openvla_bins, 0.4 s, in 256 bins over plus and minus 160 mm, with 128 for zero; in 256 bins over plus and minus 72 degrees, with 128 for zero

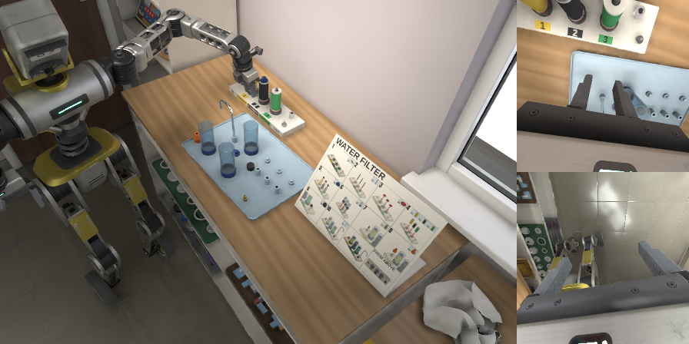R -610 112 993, 0 67 74, -67 55 -50, 110. L -30 -312 1514, 17 56 81, 56 62 -55, 35. Base. Camera 1111, 0 -67 -74

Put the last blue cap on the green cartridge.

128 128 128 128 128 128 255 103 183 86 128 121 120 81 128 128 128
